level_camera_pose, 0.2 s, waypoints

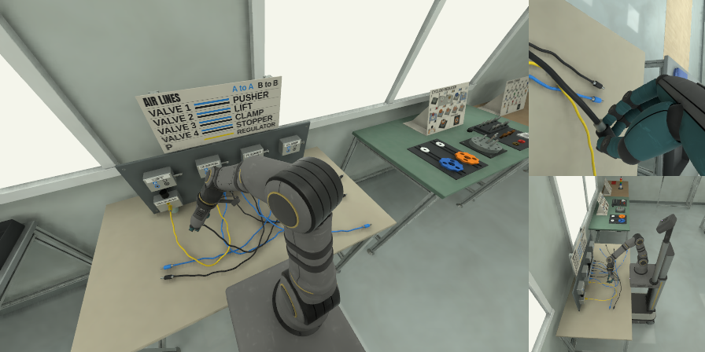R -227 561 315, -32 88 35, -46 18 -87, 9, tips 12 28 104, 19 51 105, 5 50 105. Base. Camera 759, 0 72 69, 100 0 0
R443640329468588535454518413009t500500500i500500500m500500500 B500500500

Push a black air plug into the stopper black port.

R446635341474585547436521427000t502515495i499493498m499493497
